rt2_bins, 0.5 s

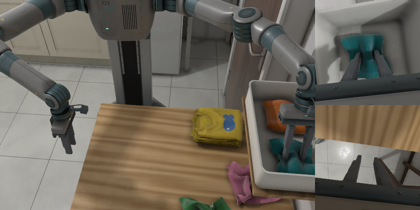R 652 -171 137, 10 0 -99, 99 -7 10, 37. L 822 600 344, 35 -1 -94, -7 -100 -1, 40. Base. Camera 1389 198 1184, -68 -2 -74, -2 100 -1

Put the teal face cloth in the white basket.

0 128 128 128 128 128 128 182 128 127 127 128 128 128 133 128 128 128
